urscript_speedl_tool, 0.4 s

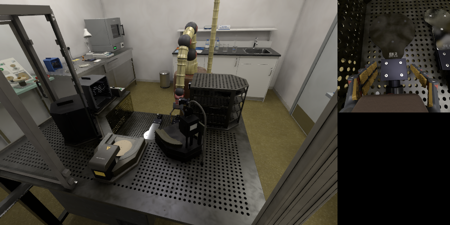R 46 853 1126, -11 90 -43, -97 -1 23, 104. Base. Camera 882, -2 55 83, 100 4 0

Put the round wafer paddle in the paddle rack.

speedl(in_tool([-0.002, -0.001, 0.003, 0.00, 0.00, 0.00]), a=5)
rq_move(55)
set_base([0.000, 0.000, 0.000])
